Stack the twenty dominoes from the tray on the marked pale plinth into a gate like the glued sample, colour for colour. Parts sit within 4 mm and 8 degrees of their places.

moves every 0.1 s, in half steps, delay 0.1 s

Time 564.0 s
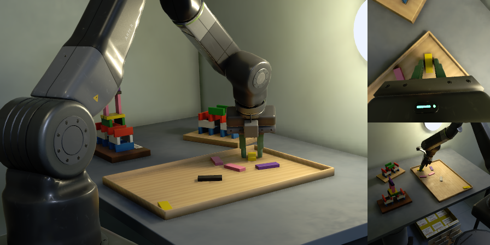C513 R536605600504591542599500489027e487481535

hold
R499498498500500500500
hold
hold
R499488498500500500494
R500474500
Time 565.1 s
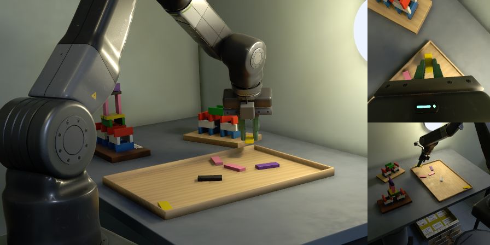C513 R535593605507591541599500483019e482477533

R479448598502534499500
R477456604502536499500
R477462606500536500500
R476470605500536500500
R477478599503534501500
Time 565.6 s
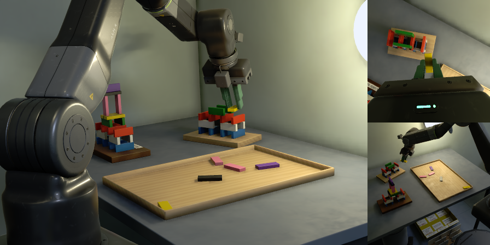C513 R529580633520591536588499453019e472482544

R482492581503528501500
R488504558502522499500
R493508529502512499500
R496508508
hold
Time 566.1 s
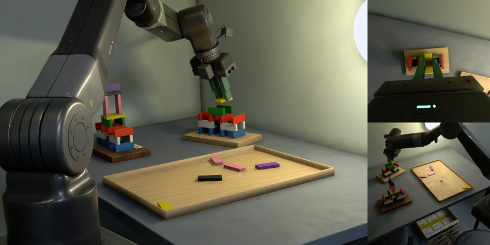C513 R524579652528591531575499434019e468494556

hold
R501498497
hold
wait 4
R499504496
R498510497
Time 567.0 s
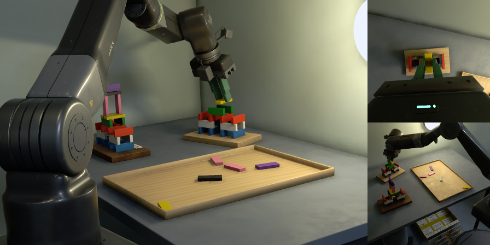C513 R524580652528591531575500434018e469494556

R498512497500502500500
R499510498
R501506497
hold
hold
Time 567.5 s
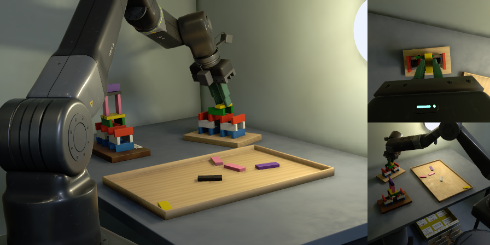C513 R524583652528591531575500434018e469496557

hold
R501498497500500500540
R499498498500500500540
R499498498500500500540
R499498496502500499540
R499498496503500501523
hold
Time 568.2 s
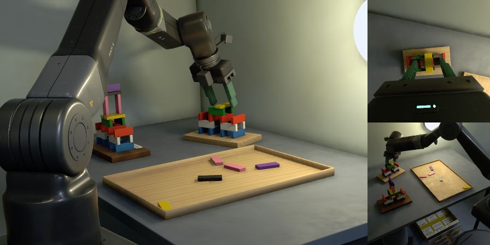C513 R524583652528591531575500434058e469495557

R501496497500500500500
R496490486497500502500
R490482471494502506500
R482476440492504510500
R475474411488506515500
